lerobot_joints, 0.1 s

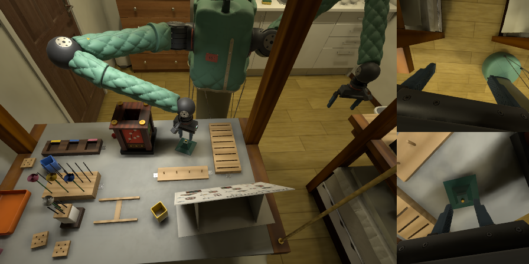R joints 107 44 -122 137 -97 68 107, 507 -135 96, 0 0 -100, -27 -96 0, 44. L joints 33 136 -63 135 107 -51 3, 289 659 205, 0 0 -100, 0 -100 0, 110. Torso joints 653. Base. Camera 1149 -37 937, -63 -3 -78, -10 99 3
{"right_j1.pos": 106.7, "right_j2.pos": 44.1, "right_j3.pos": -122.1, "right_j4.pos": 136.7, "right_j5.pos": -97.0, "right_j6.pos": 67.6, "right_j7.pos": 106.5, "right_grip.pos": 40, "left_j1.pos": 32.9, "left_j2.pos": 136.0, "left_j3.pos": -63.3, "left_j4.pos": 135.3, "left_j5.pos": 106.8, "left_j6.pos": -51.1, "left_j7.pos": 3.2, "left_grip.pos": 100, "t1.pos": 652.8, "forward.pos": 0.0, "left.pos": 0.0, "turn_left.pos": 0.0}

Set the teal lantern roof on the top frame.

{"right_j1.pos": 105.8, "right_j2.pos": 43.9, "right_j3.pos": -122.5, "right_j4.pos": 136.4, "right_j5.pos": -98.2, "right_j6.pos": 67.3, "right_j7.pos": 106.8, "right_grip.pos": 40, "left_j1.pos": 32.9, "left_j2.pos": 136.0, "left_j3.pos": -63.3, "left_j4.pos": 135.3, "left_j5.pos": 106.8, "left_j6.pos": -51.1, "left_j7.pos": 3.1, "left_grip.pos": 100, "t1.pos": 652.7, "forward.pos": 0.0, "left.pos": 0.2, "turn_left.pos": 0.0}
